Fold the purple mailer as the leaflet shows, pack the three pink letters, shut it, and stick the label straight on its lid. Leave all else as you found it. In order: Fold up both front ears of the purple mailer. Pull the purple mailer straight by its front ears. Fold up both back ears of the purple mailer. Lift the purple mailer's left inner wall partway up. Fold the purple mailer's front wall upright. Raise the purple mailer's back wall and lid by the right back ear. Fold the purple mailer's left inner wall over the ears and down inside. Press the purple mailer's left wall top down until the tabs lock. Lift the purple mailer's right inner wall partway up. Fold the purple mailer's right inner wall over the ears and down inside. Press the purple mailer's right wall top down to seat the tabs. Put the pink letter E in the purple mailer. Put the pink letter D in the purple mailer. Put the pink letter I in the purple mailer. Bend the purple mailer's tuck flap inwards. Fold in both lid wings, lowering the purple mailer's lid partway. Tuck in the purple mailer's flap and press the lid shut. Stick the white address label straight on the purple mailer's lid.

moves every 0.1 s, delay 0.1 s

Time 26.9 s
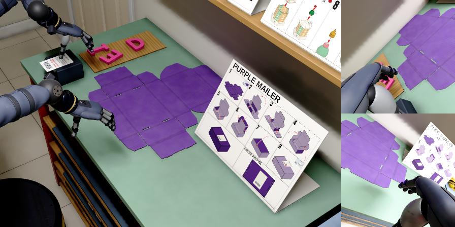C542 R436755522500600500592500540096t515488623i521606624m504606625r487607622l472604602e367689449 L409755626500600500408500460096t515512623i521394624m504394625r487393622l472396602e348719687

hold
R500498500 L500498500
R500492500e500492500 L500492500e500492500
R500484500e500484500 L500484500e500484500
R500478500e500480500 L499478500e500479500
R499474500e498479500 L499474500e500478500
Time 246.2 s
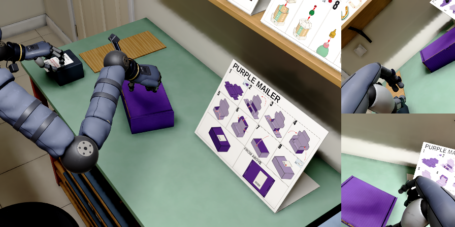C542 R477740557488592536595500531051t515502625i515592626m507544574r490541566l479539559e441714454 L392757609544586526422550463018t515468623i524436625m506436625r490460565l479461559e316704656

L461507520501495495500i500499500
L460506520501495495500
L460506519502495495500
L461506519502495495500
L464506518501495495500
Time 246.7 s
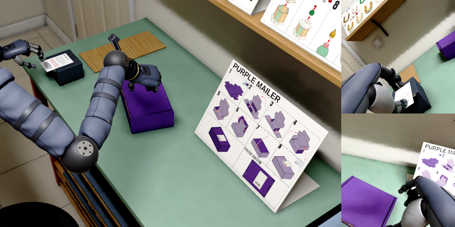C542 R477740557488592536595500531051t515502625i515592626m507544574r490541566l479539559e441714454 L370760620549581532431559458024t515473624i524434625m506434625r490460566l479461560e302693656

L478504512
hold
L500500500
hold
hold
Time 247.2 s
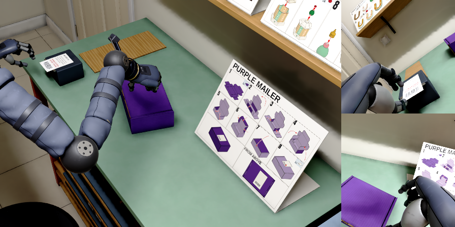C542 R477740557488592536595500531051t515502625i515592626m507544574r490541566l479539559e441714454 L362762625551579534435562456024t515473624i524434625m506434625r490460566l479461560e299690656

hold
L499500501
hold
hold
hold
L504513503504500495500
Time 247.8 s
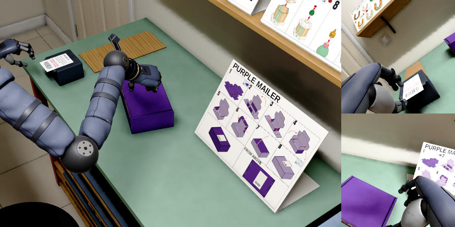C542 R477740557488592536595500531051t515502625i515592626m507544574r490541566l479539559e441714454 L362762625551579534435561456024t515473624i524434625m506434625r490460566l479461560e299690656

L509526506507500490500
L512528507507500488500e516536491
L513524508506499490500e516530492
L514515508504499494500
L514506508502500498500
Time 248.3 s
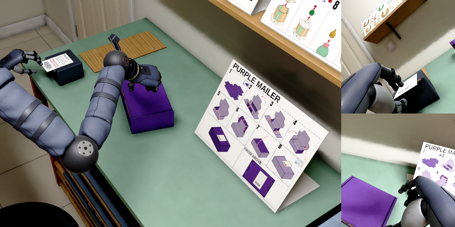C542 R477740557488592536595500531051t515502625i515592626m507544574r490541566l479539559e441714454 L368773629563565542446576463024t515473624i524434625m506434625r490460566l479461560e305704653

L514501509
L513500510
L508500507
L503500502
hold
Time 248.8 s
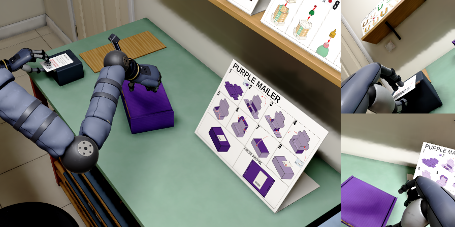C542 R477740557488592536595500531051t515502625i515592626m507544574r490541566l479539559e441714454 L374774633564564543447577464024t515473624i524434625m506434625r490460566l479461560e307705653

hold
hold
Lt500495500i500504500m500504500
Lm500505500
Lt500495500i500504500m500505500
Lt500495500i500505500m500505500
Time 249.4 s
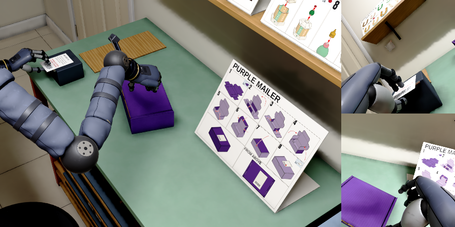C542 R477740557488592536595500531051t515502625i515592626m507544574r490541566l479539559e441714454 L374774633563564543447577464018t515469624i524437625m506437625r490460566l479461560e307705653

Lt500496500m500505500
Lt500496500i500505500m500505500
Lt500496500i500505500m500505500
Lt500495500i500505500m500505500
Lt500495500i500505500m500501500
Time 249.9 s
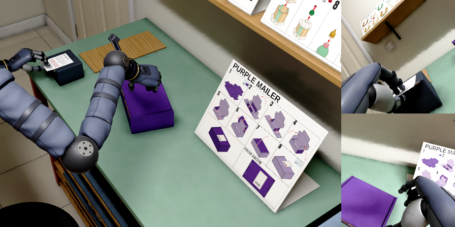C542 R477740557488592536595500531051t515502625i515592626m507544574r490541566l479539559e441714454 L374774633563564543447577464005t515464625i524443625m506444626r490460566l479461560e307705653

Lt500497499i500501500m500502499
Lt501493497i499503498m500505497r500500499l500500499
Lt501491497i498504498m500506497r500500497l500500497
Lt501491497
Lr500500497l501500497
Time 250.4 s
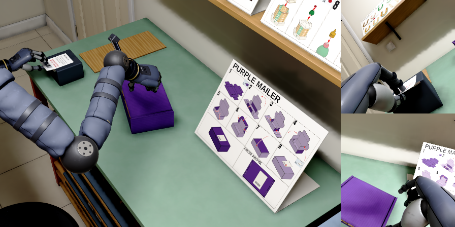C542 R477740557488592536595500531051t515502625i515592626m507544574r490541566l479539559e441714454 L374774633564564543447577464002t515461624i523445625m507444626r490460564l479461558e307705653

Lt501492497i499505498m499507497r500500497
Lt501491497i499506498r500500497l501499498
Lm499508497r500500497l500500498
L499501500r500500497l500500498
L497495498l500500498
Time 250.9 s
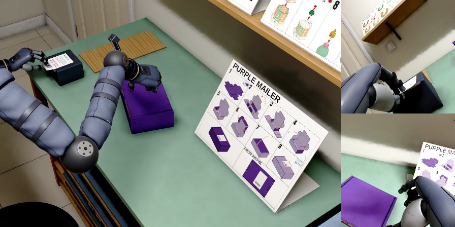C542 R477740557488592536595500531051t515502625i515592626m507544574r490541566l479539559e441714454 L374773633564564543447577464000t515460624i523446625m507445626r490460560l479460554e307704653

L494488496m499507496r500499498l500499498
L490481493
L487476492
L486471490t500493498m500504499r499499499l500499499
L485466488
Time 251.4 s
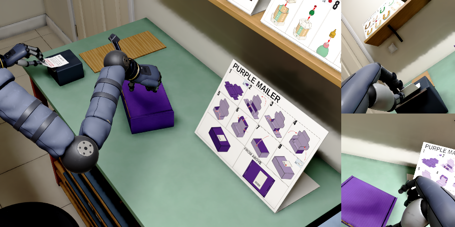C542 R477740557488592536595500531051t515502625i515592626m507544574r490541566l479539559e441714454 L370764630563564543447577464000t515459623i523447625m506448624r491459557l479459552e302698655

L483463488
L482464488t500492497i499506498m500505497r500499499
L488477493
L496492498
hold
